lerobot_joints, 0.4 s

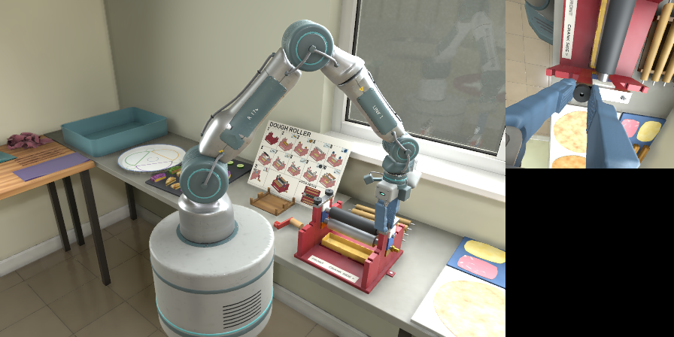R joints 116 33 107 0 39 52, -203 -474 188, 0 -1 -100, 20 -98 1, 25. Torso joints 253. Base. Camera -828 380 838, 77 -48 -43, -53 -85 0
{"j1.pos": 116.3, "j2.pos": 32.6, "j3.pos": 107.4, "j4.pos": 0.2, "j5.pos": 39.4, "j6.pos": 52.1, "grip.pos": 27, "t1.pos": 253.3, "forward.pos": 0.0, "left.pos": 0.0, "turn_left.pos": 0.0}

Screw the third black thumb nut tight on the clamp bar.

{"j1.pos": 117.4, "j2.pos": 32.8, "j3.pos": 107.0, "j4.pos": -0.2, "j5.pos": 39.8, "j6.pos": 103.2, "grip.pos": 16, "t1.pos": 253.4, "forward.pos": 0.0, "left.pos": -0.1, "turn_left.pos": 0.0}
